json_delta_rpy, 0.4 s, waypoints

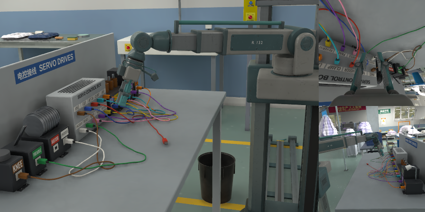R 415 -599 133, 21 -31 -93, 82 58 -1, 26. Base. Camera 1701 -56 537, -91 -28 -30, -28 96 -4

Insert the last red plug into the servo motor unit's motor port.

{"arm": {"position": {"x": 12.3, "y": 55.4, "z": -18.5}, "rotation": {"roll": 0.4, "pitch": 0.1, "yaw": 28.8}}}
